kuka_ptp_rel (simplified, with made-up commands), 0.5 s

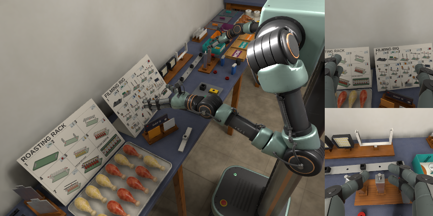R joints -8 46 76 70 -22 64, 539 -548 174, 79 -1 -61, -2 -100 -1, 33, tips 0 -26 146, 12 24 146, -12 24 146. L joints -36 10 139 0 -23 92, 453 237 383, 98 -7 -18, -10 -99 -11, 126, tips 0 75 145, 12 -74 147, -12 -74 147. Torso joints 930. Base. Camera 16 807 1000, 43 -58 -69, -85 -51 -11

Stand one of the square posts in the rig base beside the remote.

R: PTP_REL {A1 3.00, A2 -3.62, A3 -5.70, A4 4.13, A5 0.16, A6 -9.32}
